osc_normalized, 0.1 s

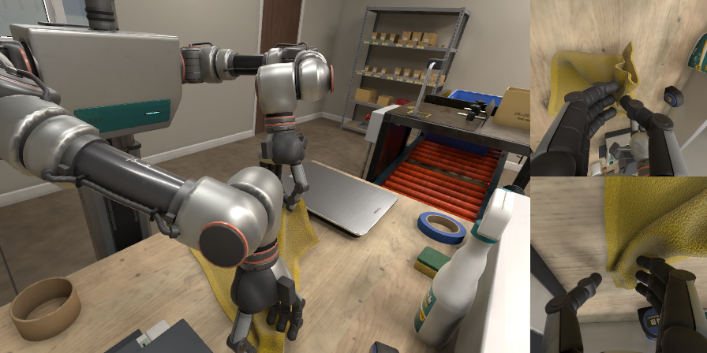R 768 -105 28, 23 0 -97, 0 100 0, 50, tips 0 -34 145, 23 34 147, 0 33 147, -23 33 147. L 647 76 139, 31 -10 -95, 95 3 31, 6, tips 0 11 145, 23 -9 146, 0 -12 148, -23 -9 146. Camera 912 -320 445, -56 68 -46, 74 67 8

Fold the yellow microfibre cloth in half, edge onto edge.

[0.000, 0.000, 0.006, 0.000, 0.000, 0.000, 0.15, 0.000, 0.000, 0.000, 0.000, 0.000, 0.000, 0.000, 0.000, 0.000, 0.000, 0.000, 0.000, 0.000, 0.000, 0.000, 0.000, 0.000, 0.000, 1.00, 0.000, 0.000, 0.000, 0.000, 0.000, 0.000, 0.000, 0.000, 0.000, 0.000, 0.000, 0.000]
